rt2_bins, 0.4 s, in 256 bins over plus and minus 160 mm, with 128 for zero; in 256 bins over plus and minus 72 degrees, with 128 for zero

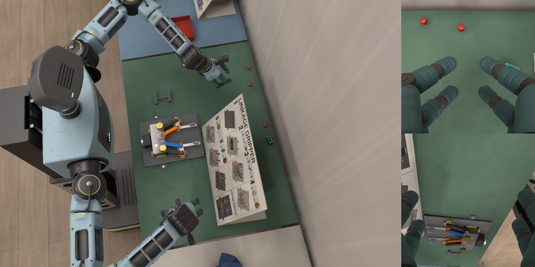R 322 -321 190, -4 26 -96, -99 -17 -1, 103, tips 19 -60 131, 19 59 131, -19 60 131, -19 -60 131. L 579 197 134, 57 -1 -82, 0 -100 0, 23, tips 19 19 131, 19 -20 131, -19 -19 131, -19 20 131. Base. Camera 370 -513 1371, 5 36 -93, 98 -18 -2

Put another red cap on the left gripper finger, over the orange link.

0 128 128 128 128 128 128 19 128 128 128 128 128 128 128 128 128 128 128 128 128 128 128 128 128 128 203 128 128 128 128 128 128 128 128 128 128 128 128 190 170 128
